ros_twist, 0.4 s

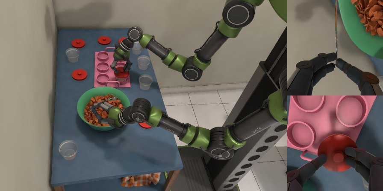R 512 -415 869, 0 0 -100, -94 -34 0, 35, tips 0 -25 145, 12 28 146, -12 28 146. L 670 -83 958, 74 -63 -22, 10 43 -90, 0, tips 0 8 144, 12 -5 146, -12 -5 146. Base. Camera 674 610 1839, -20 -64 -75, -98 18 11

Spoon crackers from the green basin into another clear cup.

right_twist: {linear: {x: 0.000, y: 0.000, z: 0.000}, angular: {x: 0.00, y: 0.00, z: 0.00}}
right_gripper: {position: 0.030}
right_thumb: {thumb_x: 0.000, thumb_y: 0.025, thumb_z: -0.005}
right_index: {index_x: 0.000, index_y: -0.023, index_z: -0.003}
right_middle: {middle_x: 0.000, middle_y: -0.023, middle_z: -0.003}
left_twist: {linear: {x: 0.000, y: 0.000, z: 0.000}, angular: {x: 0.00, y: 0.00, z: 0.00}}
left_gripper: {position: 0.000}
left_thumb: {thumb_x: 0.000, thumb_y: 0.000, thumb_z: 0.000}
left_index: {index_x: 0.000, index_y: 0.000, index_z: 0.000}
left_middle: {middle_x: 0.000, middle_y: 0.000, middle_z: 0.000}
cmd_vel: {linear: {x: 0.000, y: 0.000}, angular: {z: 0.000}}
